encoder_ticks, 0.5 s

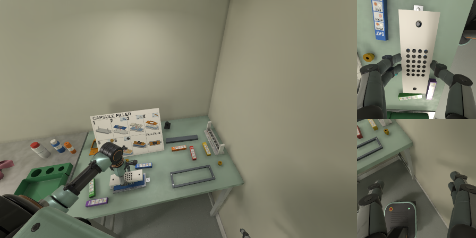R joints -55 5 139 -1 -41 96, 297 -246 162, 68 0 -73, 0 -100 0, 126, tips 0 -75 146, 12 74 147, -12 74 147. L joints -12 38 105 37 -89 39, 362 403 90, 1 0 -100, -86 -51 0, 52, tips 0 34 145, 12 -35 147, -12 -35 146. Torso joints 915. Base. Camera 130 28 823, 70 23 -67, 32 -95 0
1426,2109,3629,2036,1577,3140,126,0,-75,146,12,74,147,-12,74,147,1910,2478,3240,2467,1033,2496,52,0,34,145,12,-35,147,-12,-35,146,915,0,0,2048

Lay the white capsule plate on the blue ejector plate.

1425,2110,3629,2036,1578,3140,126,0,-75,146,12,74,147,-12,74,147,1913,2462,3220,2452,1043,2481,37,0,7,137,12,-13,142,-12,-13,142,915,0,0,2048
